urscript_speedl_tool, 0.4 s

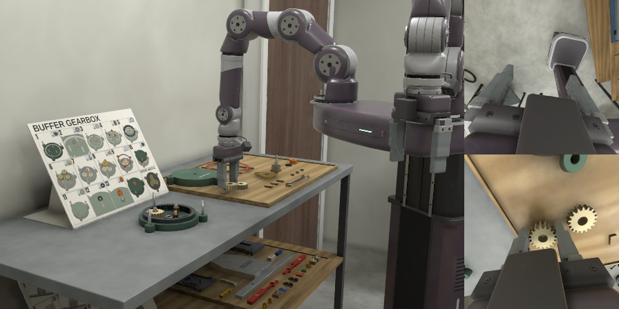R -8 441 1693, 0 100 0, 64 0 77, 47. L 342 209 984, 0 100 0, -42 0 91, 94. Base. Camera 483, 0 20 98, 100 -1 0

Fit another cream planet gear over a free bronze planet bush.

speedl(in_tool([-0.002, -0.001, -0.032, 0.00, 0.00, 0.00]), a=5) # right
rq_move(154) # right
speedl(in_tool([0.000, 0.000, 0.000, 0.00, 0.00, 0.00]), a=5) # left
rq_move(0) # left
set_base([0.000, 0.000, 0.000])
